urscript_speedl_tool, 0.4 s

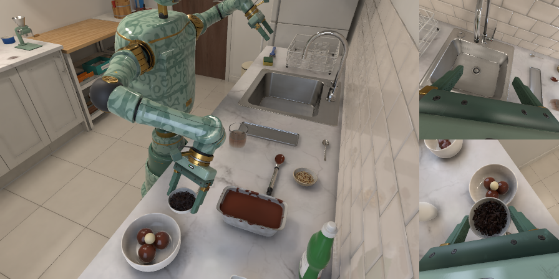R -73 585 466, -37 83 -43, -76 0 65, 84. L 300 386 1348, 67 70 -23, -33 0 -94, 110. Base. Camera 716, 0 62 79, 100 0 0

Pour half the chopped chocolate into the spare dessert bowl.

speedl(in_tool([0.089, -0.063, 0.043, 0.00, 0.00, 0.00]), a=5) # right
rq_move(71) # right
speedl(in_tool([0.000, 0.000, 0.000, 0.00, 0.00, 0.00]), a=5) # left
rq_move(0) # left
set_base([0.000, 0.000, 0.000])
